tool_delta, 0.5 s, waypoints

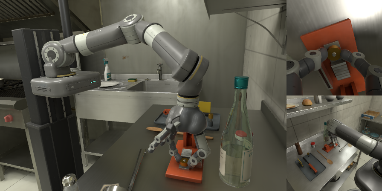R 109 344 527, -4 100 4, -75 -5 66, 22, tips 0 -24 175, 30 110 169, 0 21 177, -30 109 169. Camera 389, -1 25 97, 100 5 0

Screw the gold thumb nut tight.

R500500500500498535485t500526489i500492505m500460480r500487507
